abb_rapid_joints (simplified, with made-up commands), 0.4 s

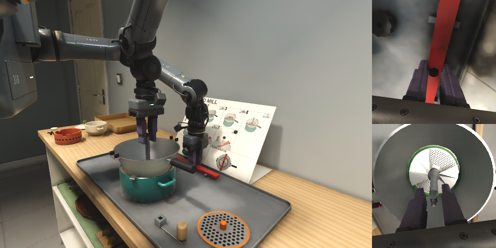R joints 117 3 -115 112 -59 17 88, 366 24 181, 0 0 -100, -94 -34 0, 26. L joints 93 6 -127 66 -58 17 82, 571 85 31, 0 0 -100, 95 30 0, 23. Torso joints 567. Base. Camera 203 -573 381, 43 87 -24, 90 -44 2
T_ROB_R: MoveAbsJ [117.5,3.2,-114.7,112.0,-58.7,17.4,87.9], v10, fine, tool0;
T_ROB_R: g_MoveTo 26.3;
T_ROB_L: MoveAbsJ [93.4,6.0,-126.5,66.3,-57.5,17.1,81.8], v10, fine, tool0;
T_ROB_L: g_MoveTo 22.6;
Set_torso [566.6];
Set_base [0.0,0.0,0.0];

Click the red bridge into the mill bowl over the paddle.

T_ROB_R: MoveAbsJ [117.9,3.4,-114.2,112.1,-59.0,18.0,87.9], v10, fine, tool0;
T_ROB_L: MoveAbsJ [93.9,6.0,-126.3,66.4,-57.9,17.4,81.7], v10, fine, tool0;
T_ROB_L: g_MoveTo 0.3;
